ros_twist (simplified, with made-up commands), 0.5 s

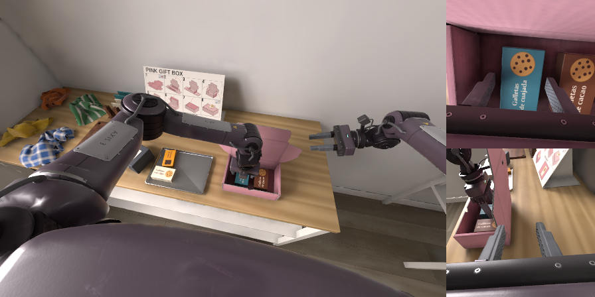R 574 -252 1046, 0 92 -40, 100 0 0, 45. L 459 -6 896, 17 0 -99, -1 -100 0, 74. Base. Head 12 55. Camera 128 12 1554, 56 12 -82, 21 -98 0

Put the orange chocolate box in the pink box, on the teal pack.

right_twist: {linear: {x: 0.001, y: 0.000, z: 0.000}, angular: {x: 0.00, y: 0.00, z: 0.00}}
right_gripper: {position: 0.045}
left_twist: {linear: {x: -0.021, y: 0.060, z: 0.146}, angular: {x: 0.00, y: -0.01, z: -0.27}}
left_gripper: {position: 0.077}
cmd_vel: {linear: {x: 0.000, y: 0.000}, angular: {z: 0.000}}
head: {pan: 0.00, tilt: 0.00}
